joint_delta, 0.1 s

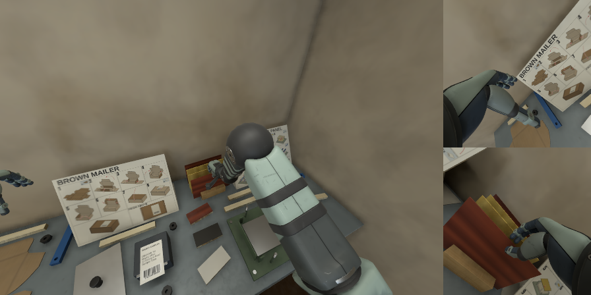R joints 125 -9 -9 100 -9 32 4, 633 -184 161, 34 2 -94, 94 7 34, 16, tips 13 25 105, 20 54 106, 5 54 105, -8 34 56. L joints 146 48 35 77 52 -20 -60, 582 406 357, 0 0 -100, -100 0 0, 81, tips 13 10 103, 18 -89 104, 3 -89 105, -11 -90 102. Torso joints 820. Base. Head -22 37. Camera 136 -31 717, 74 -30 -60, -38 -93 0

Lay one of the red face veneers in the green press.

R481501502492505512501501t500500500i500500500m500500500r500500500 L501501500501500500500500 B500500500
